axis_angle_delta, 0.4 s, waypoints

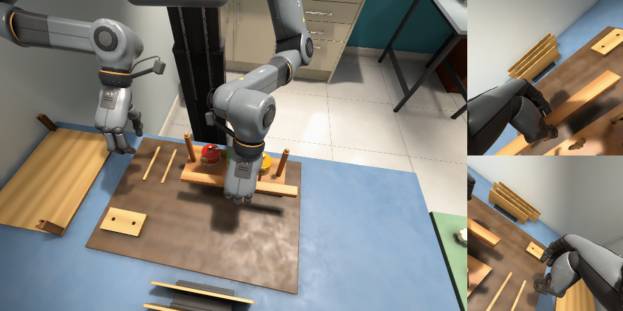R 460 -83 193, -1 -1 -100, 98 -20 -1, 37, tips 17 20 124, 26 73 125, 6 73 124, -13 40 66. L 549 181 124, -19 3 -98, -97 15 19, 19, tips 17 -14 125, 24 -49 120, 6 -49 118, -13 -40 66. Base. Camera 785 184 631, -55 -2 -83, -4 100 0

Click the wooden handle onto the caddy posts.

right position: 0.0 0.0 0.0; gripper: 3.7; thumb: 0.0 0.0 0.0; index: 0.0 0.0 0.0; middle: 0.0 0.0 0.0; ring: 0.0 0.1 0.0
left position: -5.4 -0.8 7.5; rotation: -0.55 -0.83 -0.09 0.3; gripper: 0.4; thumb: 0.2 -1.7 -0.2; index: -0.1 0.6 -0.3; middle: 0.0 0.7 -0.4; ring: 0.0 -0.1 0.0
base: 0.0 0.0 0.0
